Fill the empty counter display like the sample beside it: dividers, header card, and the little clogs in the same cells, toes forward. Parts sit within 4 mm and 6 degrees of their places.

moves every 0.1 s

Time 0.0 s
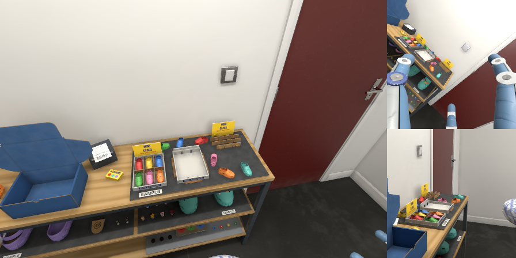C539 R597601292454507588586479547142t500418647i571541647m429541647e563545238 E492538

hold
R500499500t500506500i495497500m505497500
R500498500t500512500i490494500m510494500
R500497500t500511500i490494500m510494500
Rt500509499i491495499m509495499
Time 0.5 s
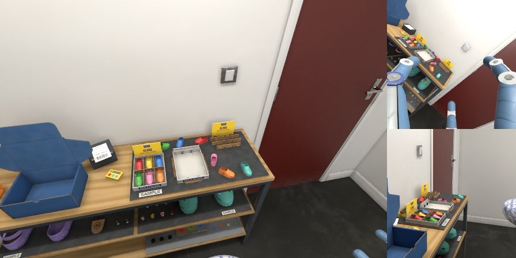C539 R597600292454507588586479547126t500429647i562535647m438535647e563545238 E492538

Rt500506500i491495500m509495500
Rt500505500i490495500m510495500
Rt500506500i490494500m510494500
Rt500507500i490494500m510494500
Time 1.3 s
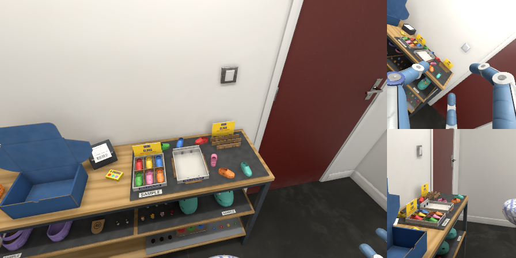C539 R597600292454507588586479547079t500446647i539522647m461522647e563544239 E492538

Rt500508500i489494500m511494500 B524503504
Rt500510500i489494500m511494500 B533503505
Rt500512500i489494500m511494500 B539504507
Rt500512500i489494500m511494500 B545505507
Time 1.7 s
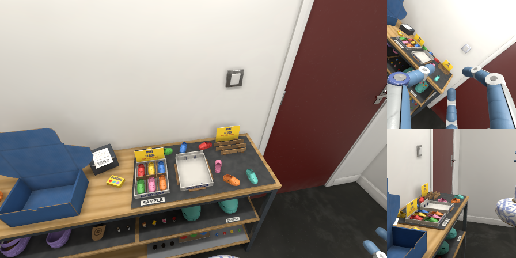C539 R597600292454507588586479547052t500458647i526515647m474515647e563544239 E492538

Rt500512500i490494500m510494500 B549506508
Rt500513500i495497500m505497500 B551507508
Rt500513500i496497500m504497500 B552507509
Ri498499499m502499499 B550506508
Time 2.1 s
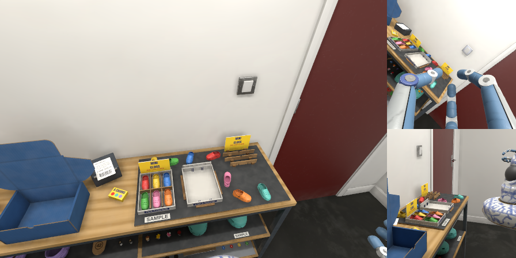C539 R597600292454507588586479547030t500472647i518511647m482511647e562544241 E492538

R500500500t500507497i488493494m512493494 B546505508
Rt500503500i499500500m501500500 B540505507
Rt500506498i494497497m506497497 B534504506
Rt500513494i487492492m513492492 B526503504
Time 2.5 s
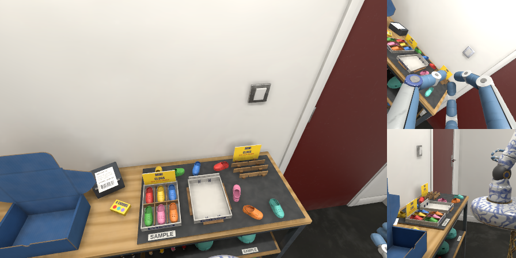C539 R597600292454507588586479547015t500481646i512507645m488507645e563544238 E492538

Rt500500501i501501501m499501501 B517502502
Ri508504504m492504504
hold
hold
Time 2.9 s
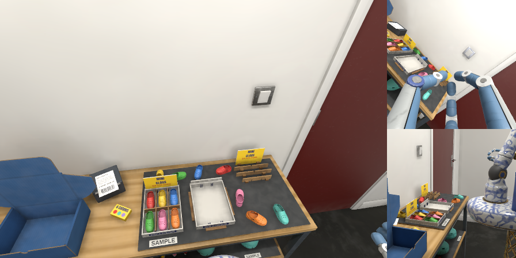C539 R597600292454507588586479547017t500482646i514508646m486508646e563544238 E492538

hold
hold
E496508
E485530
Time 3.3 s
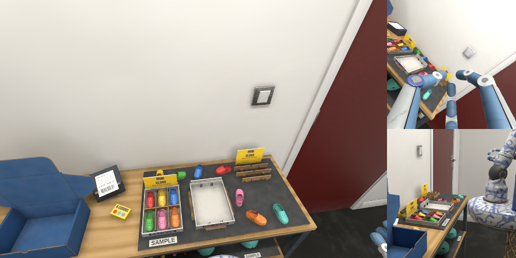C539 R597600292453507588586479547021t500481647i516509647m484509647e563544239 E492539

E472555
E464570
E468562
hold
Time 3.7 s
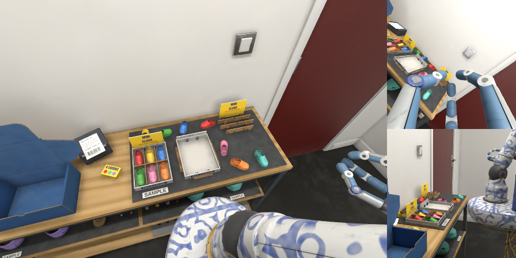C553 R588595307443507582579479557021t500481647i516509647m484509647e561540249 E485552

hold
hold
hold
hold
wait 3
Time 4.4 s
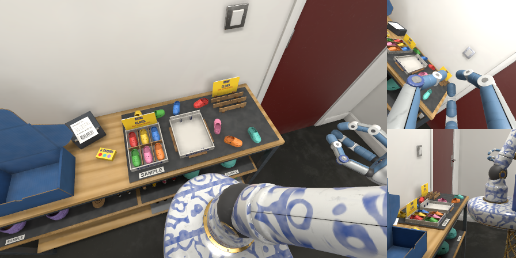C556 R586594310440507580577479560021t500481647i516509647m484509647e560538252 E483556

R497504502497497501500
R491511505492492501500
R486519509487486502500
R481527511481481501500
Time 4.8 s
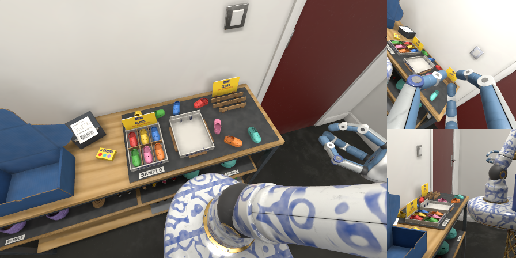C556 R582599312432513572571487569021t500481647i516509647m484509647e563539254 E483556

R477534511475477499500e516505515
R476541509470473495500e518506519
R479546507467470490500e520507525
R487550506466468483500e520508533
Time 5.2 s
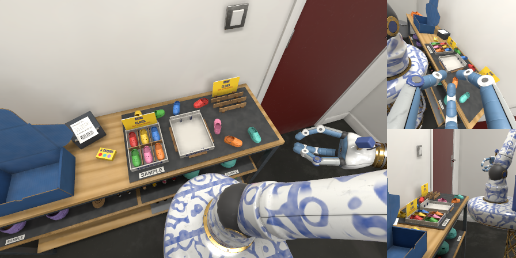C556 R572616315414539532541517590021t500481647i516509647m484509647e571542261 E483556

R496551509467468476500e518509539
R506549516471469468500e514509544
R515547528478470461500e510510548
R520542545487471457500e505510552
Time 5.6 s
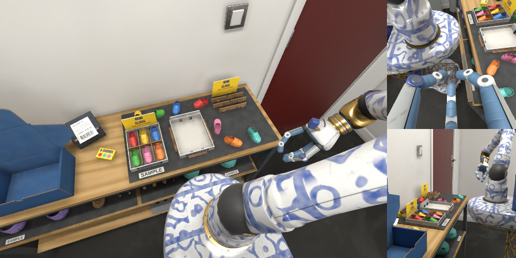C556 R574638320437573473513545588021t500481647i516509647m484509647e578547279 E483556

R519535563496473456500e499511554
R512527581506475457500e492510555
R500519594515476461500e486510553
R484511601522477467500e481509549
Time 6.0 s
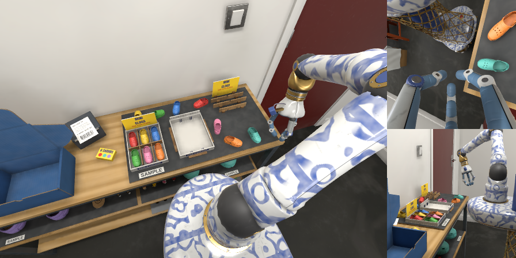C556 R580651351500593464505536593021t500481647i516509647m484509647e577552302 E483556

R469504601526479474500e478509544
R456498595527481481500e476508538
R448493583526483487500e476507532
R446491568523485492500e478506525
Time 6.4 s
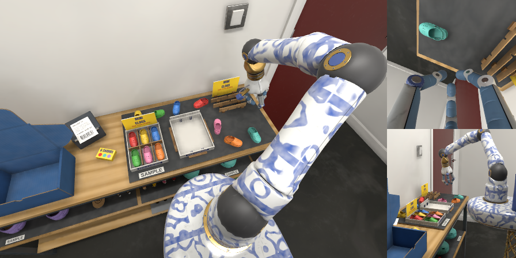C556 R564651391532595502485503599021t500481647i516509647m484509647e568557319 E483556

R451492552519488496500e482504519
R462493536514491498500e487503513
R476495521509494499500e492501507
R490497508
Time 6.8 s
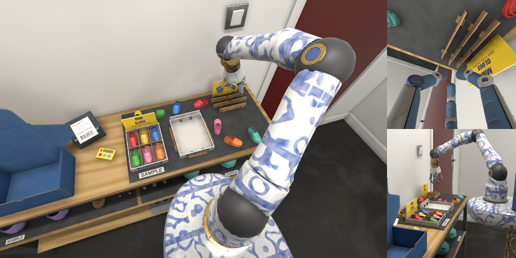C556 R548649408535590525472484595021t500481647i516509647m484509647e562559326 E483556

hold
R501500499501500500500
hold
hold
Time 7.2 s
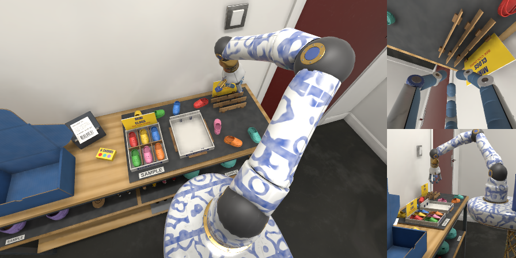C556 R547648408535590527471483594021t500481647i516509647m484509647e562558326 E483556

R500505501
R498512502500500501500
R495521504
R493526505
